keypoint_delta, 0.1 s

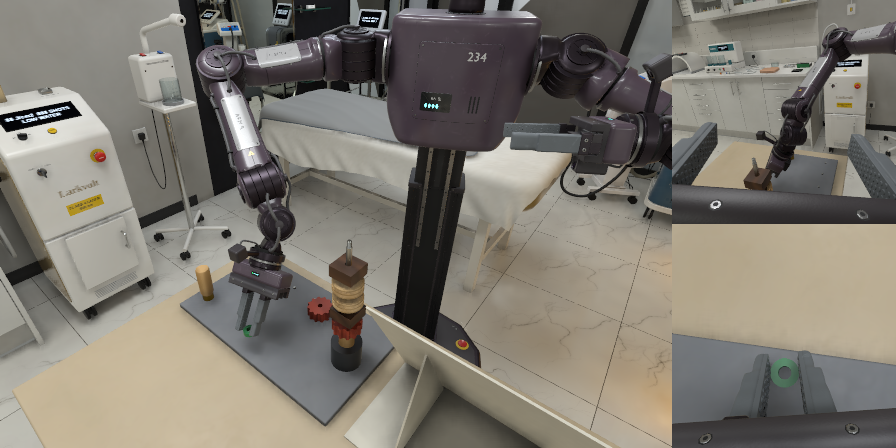R -167 580 531, -26 82 -51, -89 0 45, 23. L 249 188 519, -95 7 30, 31 21 93, 110. Base. Camera 1448, 0 54 84, 100 -1 0

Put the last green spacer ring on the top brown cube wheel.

R511454501483500509524499487 L500500500500500501500500501 B500500500
